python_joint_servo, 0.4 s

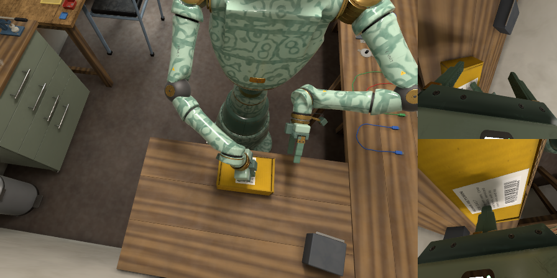R joints 49 12 -66 71 83 -77 -20, 471 23 942, 5 43 -90, -100 2 -4, 0. L joints 75 38 -124 129 29 -105 58, 404 158 1028, 81 -1 -58, 58 -2 81, 100. Torso joints 488. Base. Camera 719 -89 1893, -36 -7 -93, -13 99 -3
right.servo_j([0.849, 0.202, -1.152, 1.241, 1.444, -1.342, -0.344])
right.gripper.move(0.000)
left.servo_j([1.305, 0.671, -2.161, 2.255, 0.508, -1.833, 1.017])
left.gripper.move(0.100)
torso.move(0.488)
base.move(0.000, 0.000, 0.000)

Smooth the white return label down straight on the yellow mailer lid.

right.servo_j([0.875, 0.227, -1.151, 1.313, 1.473, -1.397, -0.275])
right.gripper.move(0.039)
left.servo_j([1.370, 0.779, -2.176, 2.277, 0.458, -1.709, 0.932])
torso.move(0.487)
